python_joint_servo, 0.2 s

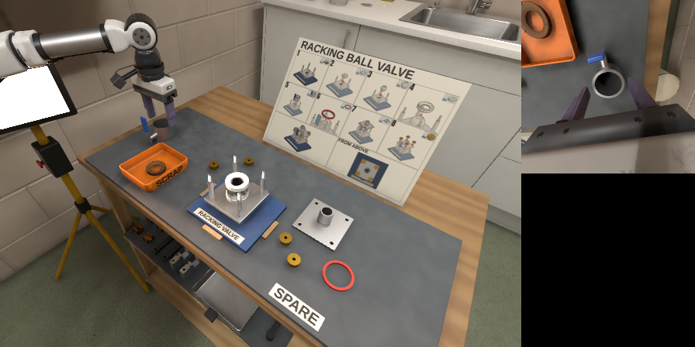R joints -62 94 83 105 84 96 139, 722 83 74, 0 0 -100, 3 100 0, 69. Torso joints 508. Camera 263 -472 504, 65 33 -69, 49 -87 5
arm.servo_j([-1.089, 1.642, 1.450, 1.830, 1.468, 1.671, 2.426])
arm.gripper.move(0.069)
torso.move(0.508)

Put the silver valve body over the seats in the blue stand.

arm.servo_j([-1.093, 1.614, 1.487, 1.842, 1.505, 1.641, 2.423])
